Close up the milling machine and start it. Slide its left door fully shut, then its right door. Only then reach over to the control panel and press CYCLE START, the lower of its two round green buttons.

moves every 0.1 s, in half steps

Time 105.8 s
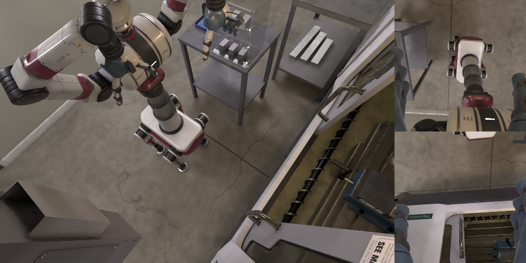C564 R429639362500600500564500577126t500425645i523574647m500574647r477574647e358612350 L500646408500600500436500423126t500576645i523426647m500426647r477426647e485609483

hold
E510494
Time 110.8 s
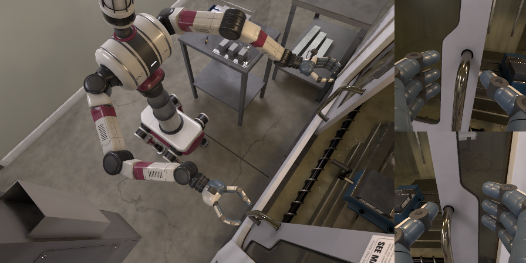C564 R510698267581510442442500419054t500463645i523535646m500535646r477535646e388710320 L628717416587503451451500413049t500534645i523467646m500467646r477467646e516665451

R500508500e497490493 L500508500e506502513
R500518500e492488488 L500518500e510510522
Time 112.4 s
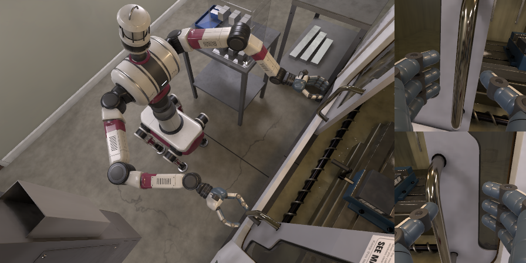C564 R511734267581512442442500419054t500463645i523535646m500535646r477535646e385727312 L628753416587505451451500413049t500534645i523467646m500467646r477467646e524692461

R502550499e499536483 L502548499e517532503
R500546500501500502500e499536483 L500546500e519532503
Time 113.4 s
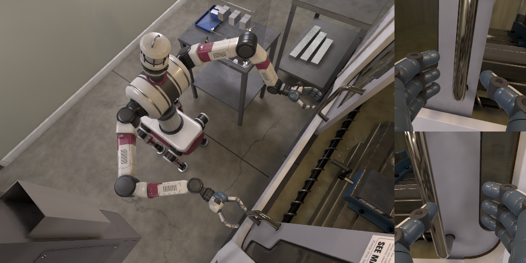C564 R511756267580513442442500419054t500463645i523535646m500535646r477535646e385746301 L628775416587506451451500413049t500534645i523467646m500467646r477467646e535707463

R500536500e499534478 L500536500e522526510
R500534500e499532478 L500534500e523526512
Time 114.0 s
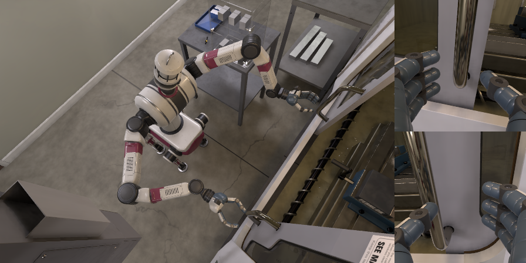C564 R511766267581512442442500419054t500463645i523535646m500535646r477535646e385756294 L628785416587505451451500413049t500534645i523467646m500467646r477467646e541714467

R496496502e498494495 L498494501e505506522
R496490502499500498500e500488500
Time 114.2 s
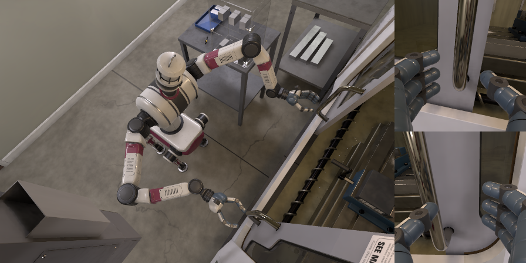C564 R510763267581511442442500419054t500463645i523535646m500535646r477535646e384755294 L628783416587503451451500413049t500534645i523467646m500467646r477467646e542715470

hold
L502512499
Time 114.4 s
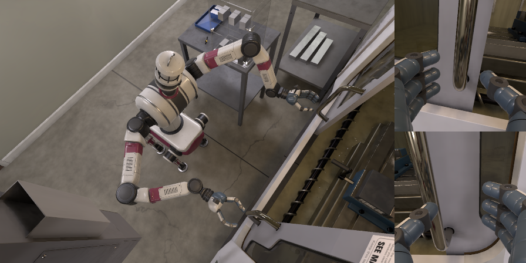C564 R510764267581511442442500419054t500463645i523535646m500535646r477535646e384754294 L628784416587503451451500413049t500534645i523467646m500467646r477467646e542715470

R504508498500500500500
Rt500502500i500498500m500498500r500498500 Lt500498500i500502500m500502500r500502500
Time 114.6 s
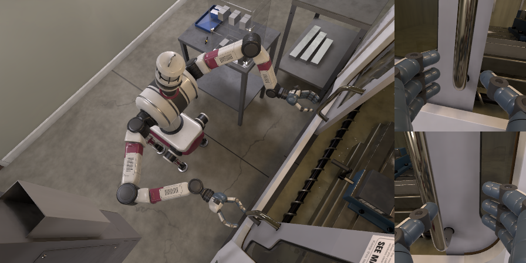C564 R510764267581510442442500419054t500463645i523535646m500535646r477535646e384755294 L628784416587503451451500413049t500534645i523467646m500467646r477467646e542715470

Rt500506499i500497500m500497500r500497500 L505500498t500495499
Rt500502500i500499500m500499500r500499500 L516504491t500498500
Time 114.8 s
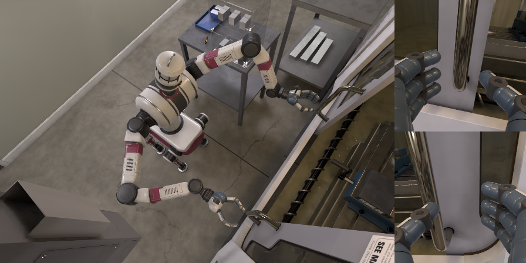C564 R510764267581510442442500419052t500464645i523534646m500534646r477534646e384755294 L628783416587503451451500413047t500533645i523468647m500468647r477468647e542715470

Rt500505500i500495500m500495500r500495500 L529504482t500496500i500502500m500502500r500502500
Rt500501500i500499500m500499500r500499500 L539500476t500487497i500507499m500507499r500507499
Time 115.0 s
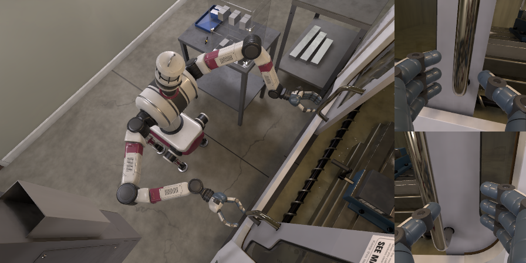C564 R510764267581510442442500419047t500467645i523532646m500532646r477532646e384755294 L632784413587503451451500413043t500530645i523469647m500469647r477469647e542716468

Rt500511498i500494499m500494499r500494499 L541500475t500496500i500505500m500505500r500505500
Rt500505500i500495500m500495500r500495500 L535502480t500496500i500505500m500505500r500505500
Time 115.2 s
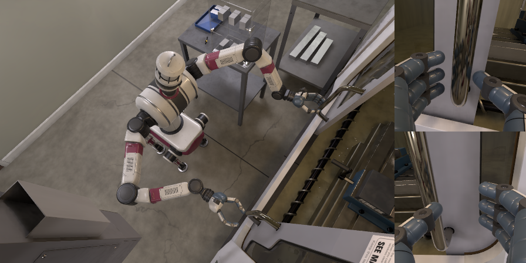C564 R510764267581510442442500419041t500471644i523530646m500530646r477530646e384755294 L636784411587503451451500413034t500525644i523473646m500473646r477473646e543719466

Rt500502500i500499500m500499500r500499500 L523502488t500498501i500504500m500504500r500504500
Rt500508498i500495499m500495499r500495499 L512502492i500504500m500504500r500504500
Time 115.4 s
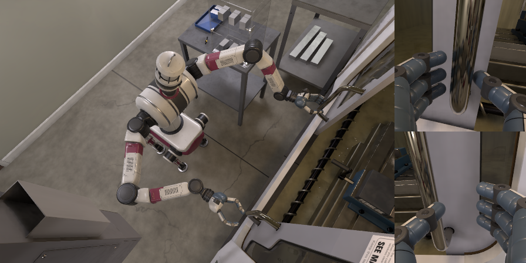C564 R510764267581510442442500419038t500472644i523528646m500528646r477528646e384755294 L639784410587503451451500413031t500524644i523476646m500476646r477476646e544721465

Rt500503501i500495501m500495501r500495501 L508502494t500496500i500504500m500504500r500504500
Rt500505501i500489501m500489501r500489501 L509502496t500496500i500504500m500504500r500504500
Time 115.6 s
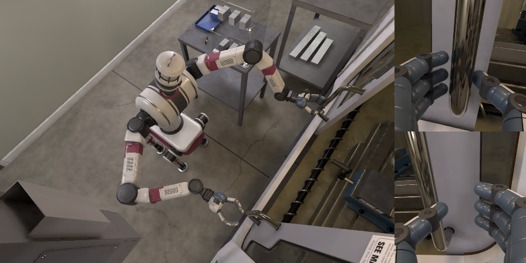C564 R510764267581510442442500419031t500476644i523524646m500524646r477524646e384755294 L639784409587504451451500413027t500522645i523478646m500478646r477478646e544721464

Rt500508502i500490501m500490501r500490501 L507502497t500496500i500504500m500504500r500504500
Rt500506499i500497499m500498499r500498499 L505502496t500496500i500504500m500504500r500504500
